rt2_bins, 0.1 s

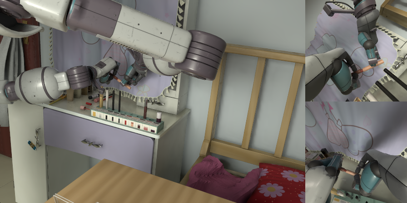R 691 -89 141, -17 56 -81, 98 7 -16, 0, tips 24 44 133, 27 69 135, 9 56 79. L 692 -18 174, 78 27 -57, -62 16 -77, 0, tips 24 -44 133, 27 -70 135, 9 -56 79. Base. Camera -440 -879 551, 82 46 -33, 51 -86 8

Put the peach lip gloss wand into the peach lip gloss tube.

0 128 128 128 128 128 128 255 128 128 128 128 128 128 128 128 128 128 128 128 128 127 127 255 128 128 128 128 128 128 128 128 128 128 128 128
